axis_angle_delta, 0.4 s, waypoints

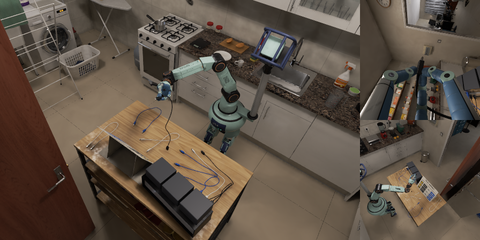R 647 -147 575, 86 49 15, -4 37 -93, 6, tips 0 -14 146, 9 6 145, -3 8 143. Base. Camera 1499 601 1574, -57 -40 -72, -62 78 6

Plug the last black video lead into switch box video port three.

position: -1.1 5.3 -6.6; rotation: -0.30 0.61 0.73 3.2; gripper: 0.0; thumb: 0.0 1.8 -1.0; index: -1.8 -1.2 -1.3; middle: 1.3 -1.4 -1.1
